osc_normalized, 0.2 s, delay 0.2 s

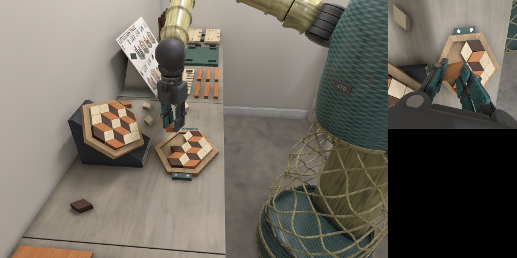R 674 -206 102, 0 -1 -100, -63 77 -1, 30. Base. Camera 900 472 584, -33 -74 -58, -92 40 0

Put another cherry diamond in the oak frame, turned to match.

[-0.004, 0.006, -0.068, 0.000, 0.008, -0.055, 0.63, 0.000, 0.000, 0.000]
